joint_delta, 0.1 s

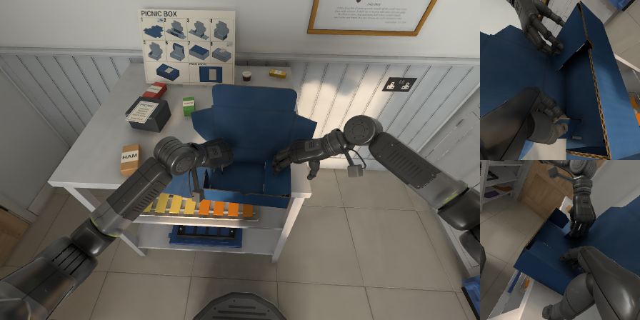R joints 48 41 -54 88 92 -64 -55, 466 -139 925, 4 10 -99, 12 99 10, 89, tips 15 -1 124, 22 102 124, 3 105 125, -13 102 122, -28 96 107. L joints 27 25 -37 102 35 -58 -34, 504 84 909, 44 10 -89, -39 91 -9, 0, tips 14 -39 124, 20 -52 124, 4 -53 126, -13 -54 122, -29 -45 108. Torso joints 388. Base. Head 3 51. Camera 65 3 1474, 63 3 -78, 5 -100 0

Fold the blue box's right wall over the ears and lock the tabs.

R514481469499428508525498t501500500i499496501m500500500r500496500l500501500 L502499499481518498496500t504480492i501509496m501507496r500503499l502496502 B500500500
